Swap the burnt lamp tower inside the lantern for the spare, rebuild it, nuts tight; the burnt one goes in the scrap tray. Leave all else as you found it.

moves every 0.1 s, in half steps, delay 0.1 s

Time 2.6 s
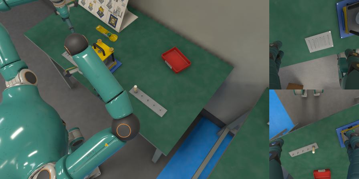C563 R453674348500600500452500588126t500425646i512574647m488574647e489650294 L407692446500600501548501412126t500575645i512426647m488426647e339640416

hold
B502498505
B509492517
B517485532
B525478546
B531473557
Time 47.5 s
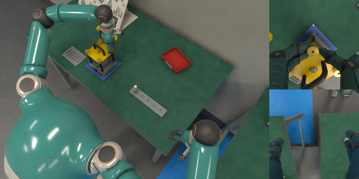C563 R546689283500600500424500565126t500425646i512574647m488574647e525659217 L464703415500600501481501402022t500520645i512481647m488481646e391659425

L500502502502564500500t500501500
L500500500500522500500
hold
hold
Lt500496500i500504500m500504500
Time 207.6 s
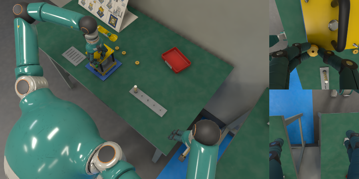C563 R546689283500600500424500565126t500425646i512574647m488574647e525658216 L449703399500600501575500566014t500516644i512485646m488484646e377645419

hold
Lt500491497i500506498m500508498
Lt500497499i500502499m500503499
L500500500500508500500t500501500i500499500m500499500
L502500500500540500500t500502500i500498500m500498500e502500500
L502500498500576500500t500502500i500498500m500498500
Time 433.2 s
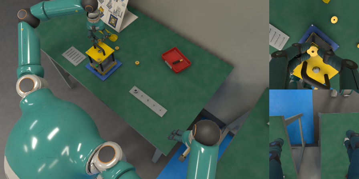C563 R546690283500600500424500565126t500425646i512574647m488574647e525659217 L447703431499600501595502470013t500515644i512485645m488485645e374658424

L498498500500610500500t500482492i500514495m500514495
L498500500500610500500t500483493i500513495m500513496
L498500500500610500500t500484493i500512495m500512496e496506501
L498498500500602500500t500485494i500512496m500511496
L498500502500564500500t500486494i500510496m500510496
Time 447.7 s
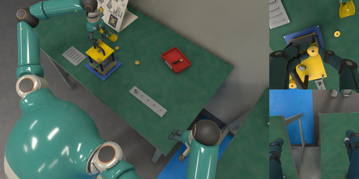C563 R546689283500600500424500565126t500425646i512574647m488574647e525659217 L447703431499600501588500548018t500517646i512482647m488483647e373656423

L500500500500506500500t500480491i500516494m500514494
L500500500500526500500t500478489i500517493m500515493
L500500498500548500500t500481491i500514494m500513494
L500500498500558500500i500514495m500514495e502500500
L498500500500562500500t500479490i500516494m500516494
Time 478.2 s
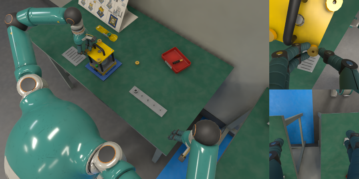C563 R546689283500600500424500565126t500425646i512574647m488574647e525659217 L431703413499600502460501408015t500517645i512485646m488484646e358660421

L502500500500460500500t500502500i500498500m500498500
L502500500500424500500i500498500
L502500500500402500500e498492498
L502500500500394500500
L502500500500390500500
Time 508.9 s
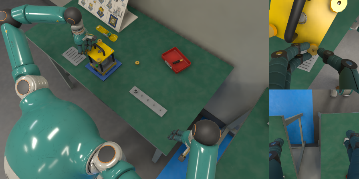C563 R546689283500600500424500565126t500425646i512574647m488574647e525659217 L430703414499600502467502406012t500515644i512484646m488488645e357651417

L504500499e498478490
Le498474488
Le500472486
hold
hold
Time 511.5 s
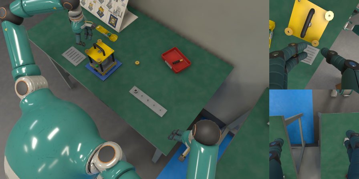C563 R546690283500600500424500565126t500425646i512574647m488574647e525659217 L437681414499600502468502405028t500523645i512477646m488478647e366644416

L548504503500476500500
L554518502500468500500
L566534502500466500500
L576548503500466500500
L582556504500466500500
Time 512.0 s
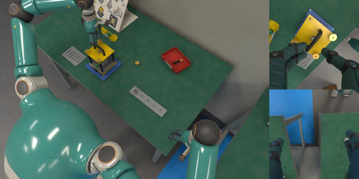C563 R546689283500600500424500565126t500425646i512574647m488574647e525659217 L452686414498600502493502400029t500524645i512477647m488477647e381642418

L585560502500468498500e573506501
L585562502500468498500e575508497
L584560504500468498500e578514495
L584560504500468498500e580518492
L582560504500468498500
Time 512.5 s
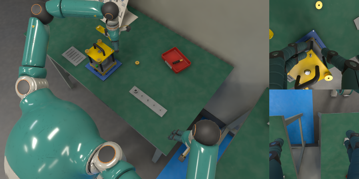C563 R546689283500600500424500565126t500425646i512574647m488574647e525659217 L475703415498600501524502403029t500524645i512477647m488477647e403646417

L578556503500468498500
L568552502500470500500
L552548502500476500500
L540548502500482498500
L532560501502490498500
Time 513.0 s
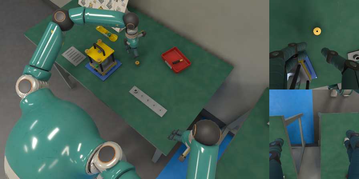C563 R546689283500600500424500565126t500425646i512574647m488574647e525659217 L493717416498600501548502412029t500524645i512477647m488477647e420654414

L528572500502496498500
L516562502
L506542501
L500520500
hold
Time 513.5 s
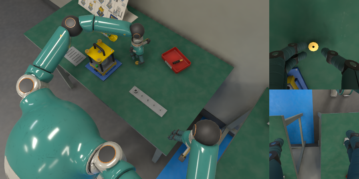C563 R546689283500600500424500565126t500425646i512574647m488574647e525659217 L498732416499600502551502414029t500524645i512477647m488477647e425661414

L500500500
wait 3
L500502500
L500506500
L500510500
L500510500
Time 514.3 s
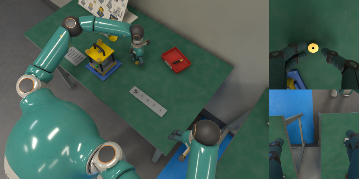C563 R546689283500600500424500565126t500425646i512574647m488574647e525659217 L498733416499600502551502414029t500524645i512477647m488477647e425661414

L500510500
L500512500
L500512500
L500510500
L500510500
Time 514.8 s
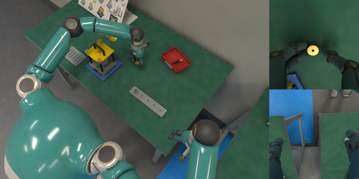C563 R546689283500600500424500565126t500425646i512574647m488574647e525659217 L498736416499600502551502414029t500524645i512477647m488477647e425663414

L500510500
L500500500
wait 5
Lt500499500i500501500m500501500
Lt500490500i500510500m500510500
Lt500496499i500503499m500503499
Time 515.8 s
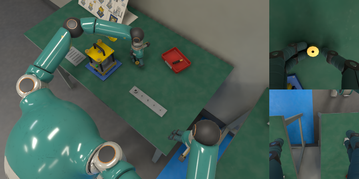C563 R546689283500600500424500565126t500425646i512574647m488574647e525659217 L498737416499600502551502414029t500523645i512478646m488477646e425663415

Lt500490497i500507498m500508498
Lt500486494i500511496m500511496
L500492500
L500480500i500511497
L496454499
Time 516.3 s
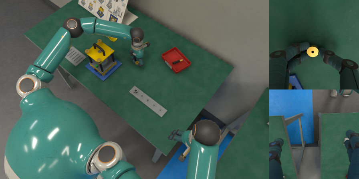C563 R546689283500600500424500565126t500425646i512574647m488574647e525659217 L498736416499600502551502414015t500516644i512483646m488484645e425662414

L492430499
L484420500
L474420500
L472436500500492502500
L474454500498480502500
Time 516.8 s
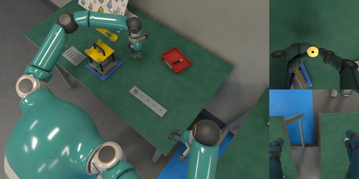C563 R546689283500600500424500565126t500425646i512574647m488574647e525659217 L493715416499600502553502415015t500516644i512483646m488484645e419653414

L474464498498472500500
L474466500500468500500e472470498
L468468499500464502500
L464468499500464502500
L458468500500464500500
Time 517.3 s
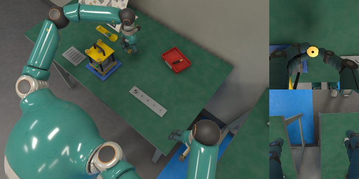C563 R546689283500600500424500565126t500425646i512574647m488574647e525659217 L486707416499600501574502433015t500516644i512483646m488484645e410646414

L453466501500464500500
L451466501500464500500
L452466499500464502500
L452468499498464502500
L452468499498464500500
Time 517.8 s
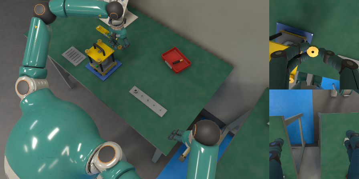C563 R546689283500600500424500565126t500425646i512574647m488574647e525659217 L473698416499600501593502462015t500516644i512483646m488484645e397640415

L458470500500470500500e459496504
L466476499500476502500e471502506
L480486501500484502500
hold
hold
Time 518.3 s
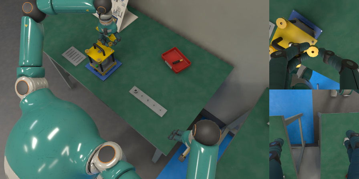C563 R546689283500600500424500565126t500425646i512574647m488574647e525659217 L464692416499600501599501484015t500516644i512483646m488484645e390640416

hold
hold
L500516500
L500532500
L500538500
L500536500t500489496m500510496
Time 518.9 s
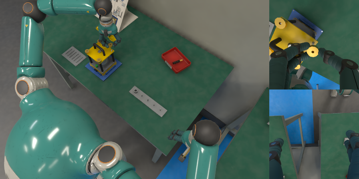C563 R546689283500600500424500565126t500425646i512574647m488574647e525659217 L464697416499600501599502484015t500516644i512483646m488484645e390642417

L500522500
L500508502
hold
hold
hold
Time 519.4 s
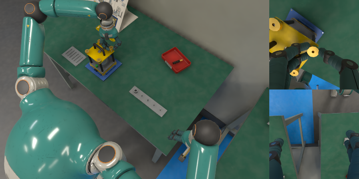C563 R546689283500600500424500565126t500425646i512574647m488574647e525659217 L464700416499600501599501484015t500516644i512484646m488485645e390643418

L500504498
L500508498
L500510500
L500508500
L500508500
L500508500
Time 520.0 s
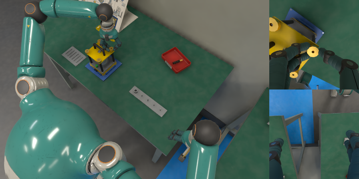C563 R546689283500600500424500565126t500425646i512574647m488574647e525659217 L464702416499600501599502484015t500516644i512484646m488485645e390644418

L500506500
hold
hold
L500502500500540500500
L500500500500582500500e499508504
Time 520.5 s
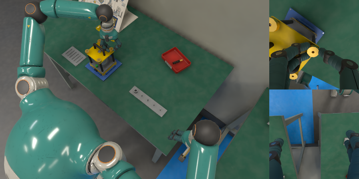C563 R546689283500600500424500565126t500425646i512574647m488574647e525659217 L464703416499600501596502473014t500516644i512484646m488485645e390645419

L498500500500602500500
L498500500500606498500
L498500500500610498500e497510506
L498500500502610500500
L498500500502610500500
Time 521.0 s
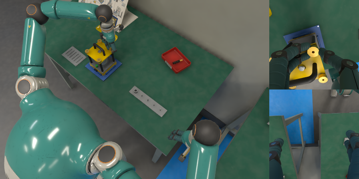C563 R546689283500600500424500565126t500425646i512574647m488574647e525659217 L464703415499600502519502402014t500516644i512485646m488485645e390648420

L498500500500612500500e497512506
L498500502500612500500
L498500502500602500500
L498500502500564500500
hold
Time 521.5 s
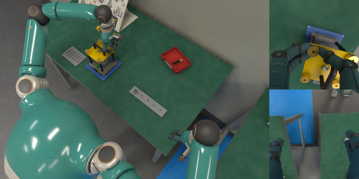C563 R546689283500600500424500565126t500425646i512574647m488574647e525659217 L463703415499600502443501418014t500516644i512485646m488485645e389651422

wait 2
Lt500494498i500505498m500504499
Lt500501500i500501500m500501500
Lt500502500i500498500m500499500
L500500500500492500500t500502500i500498500m500498500
L500500500500460500500
L502500498500424500500e501486494
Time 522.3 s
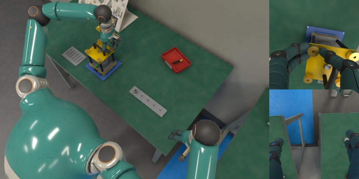C563 R546689283500600500424500565126t500425646i512574647m488574647e525659217 L463703416499600502448501415019t500519645i512482646m488483645e389651422

L502500498500402500500
L502500498500392500500
L502502500498390500500e501484492
L502500500498390500500m500501500
L502498500500390500500
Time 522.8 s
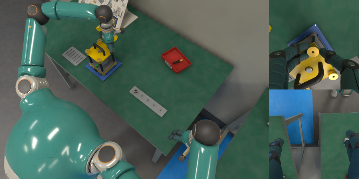C563 R546690283500600500424500565126t500425646i512574647m488574647e525659217 L464703416499600501539502408020t500519645i512482646m488482645e389647420

L502500502500392500500
L502500502500392500500e501484492
L502500500500398500500
L502500500500436500500
L500500500500476500500m500501499
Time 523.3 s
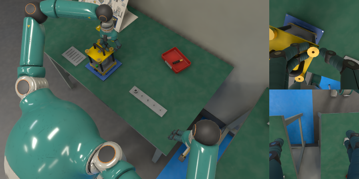C563 R546689283500600500424500565126t500425646i512574647m488574647e525659217 L464703416499600501598501482020t500519645i512482646m488482646e390644418

Lm500502499
hold
Lt500498501i500502501m500498501
Lt500495499i500504499m500502500
L502500500500502500500t500484494i500512496m500511497
Lt500481491i500515494m500515495
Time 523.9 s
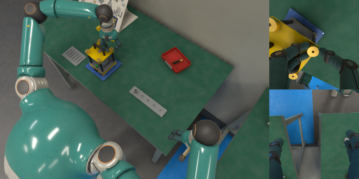C563 R546689283500600500424500565126t500425646i512574647m488574647e525659217 L464703416499600501599501483016t500516645i512484646m488483646e390644418

L500500500500508500500t500487494i500510496m500510496
L500498500500540500500t500485494i500513496m500512496
L498498500500576500500t500487495i500512496m500511497e500506502
L498498500500598500500i500511496m500510497
L498498498500606500500t500488495i500509497m500509497
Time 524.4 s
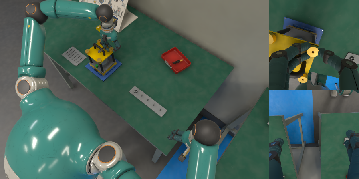C563 R546689283500600500424500565126t500425646i512574647m488574647e525659217 L464703416498600501572502431014t500516645i512485646m488484646e390646419

L498500498500610498500t500489495m500508497e499514508
L498500500500610498500
L498500500500610500500t500488495e499512506
L498500500500612500500
L498500500500610500500e497512506
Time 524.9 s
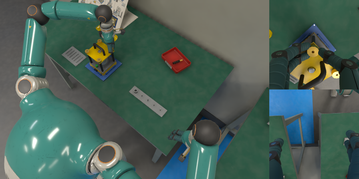C563 R546689283500600500424500565126t500425646i512574647m488574647e525659217 L463703415499600502487501401014t500516645i512485646m488484646e389650421

L498498502502602500500t500489496i500508497
L500498500500564500500
L500500500500522500500
Lt500492497i500506498m500506498
Lt500494498i500504499m500504499
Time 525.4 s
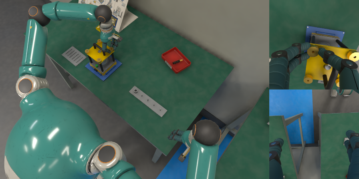C563 R546689283500600500424500565126t500425646i512574647m488574647e525659217 L463703415499600502442501419015t500516645i512484646m488484646e389651422

Lt500495498i500503499m500503499
Lt500498500i500501500m500501500
L500500500500492500500t500501500i500499500m500499500
L500500500500460500500t500502500i500498500m500498500
L502500500500424500500t500502500i500498500m500498500e499486494
L502500500498402500500
L502500498498392500500
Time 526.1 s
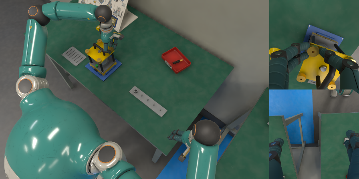C563 R546689283500600500424500565126t500425646i512574647m488574647e525659217 L463703415499600502488502401020t500519645i512482647m488482646e389649421

L502500500500392500500t500501499e501484492
L502500500500392500500
L502500500500390500500t500501500i500499500
L502500502500390502500e501484492
L502500502500390500500i500499500
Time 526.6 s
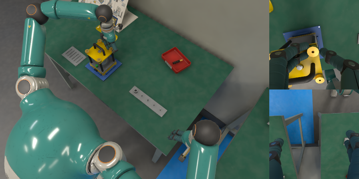C563 R546689283500600500424500565126t500425646i512574647m488574647e525659217 L464703416499600501572502431021t500520645i512481647m488481646e390646419

L502500500500398500500t500501500i500499500m500499500
L500500500498436500500t500501500i500499500
L500500500500478500500i500499500
L500500500500496500500m500499500
hold
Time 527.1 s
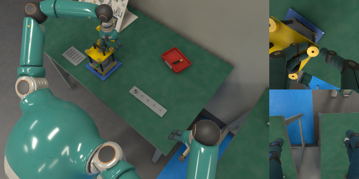C563 R546689283500600500424500565126t500425646i512574647m488574647e525659217 L464703416499600501599501484024t500521645i512480647m488480646e390644418

Lt500497500i500504500m500503500
Lt500497499i500503499m500503499
L500498502t500487496i500510497m500510497
L500498500500502500500t500478490i500518493m500517494
L500500500500508500500t500473486i500523490m500522491
L500498500500540500500t500475487i500521491m500520492e500500500
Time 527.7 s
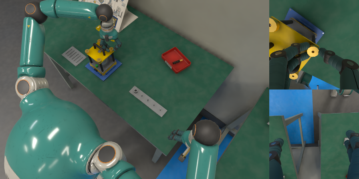C563 R546689283500600500424500565126t500425646i512574647m488574647e525659217 L464703416499600501598501482014t500516644i512484646m488485645e390644419

L500498498500576500500t500476488i500521491
L498498498500598500500t500479490i500518493m500516494
L498498498500606498500t500481491i500517494m500515494e497510506
L498498500500608498500t500482492i500515494m500514495
L498498500502610498500t500484493m500513495
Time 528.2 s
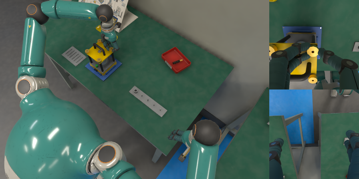C563 R546689283500600500424500565126t500425646i512574647m488574647e525659217 L464703415499600501548502412013t500515644i512485646m488485645e390647420

L498500500502610500500t500485494i500513495m500512496e499512506
L498498500500610500500t500486494i500512495m500511496
L498498500500610500500t500487495i500511496m500510497
L498500502500602500500t500488495m500509496e495512505
L498500500500566500500i500510496
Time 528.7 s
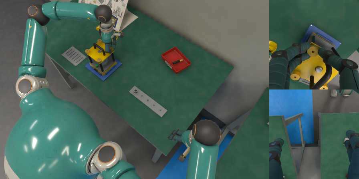C563 R546690283500600500424500565126t500425646i512574647m488574647e525659217 L463703416499600502450501413014t500516644i512485646m488486646e389651422

Lt500489496i500509497m500508497
Lm500507497
hold
Lt500492497i500507498m500506498
Lt500497499i500503499m500502499
L500498500500494500500t500501500i500499500m500499500
